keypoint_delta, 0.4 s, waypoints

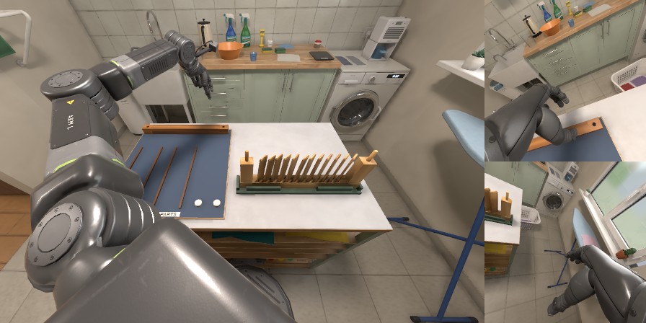R 541 219 -80, 0 100 0, 59 0 81, 96, tips 15 -12 123, 21 106 124, 4 106 125, -13 107 122, -28 104 102. L -149 336 697, 22 97 -3, 11 -5 -99, 54, tips 15 -13 124, 24 -81 126, 6 -81 125, -10 -40 66, -21 -39 59. Base. Head 36 48. Camera 1412, -1 75 66, 100 1 0

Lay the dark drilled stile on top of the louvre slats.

R499500500t500500500 L407600498453510499467503509t500500500i500499500m500499500r500500500l500500500 B500500500 E501500
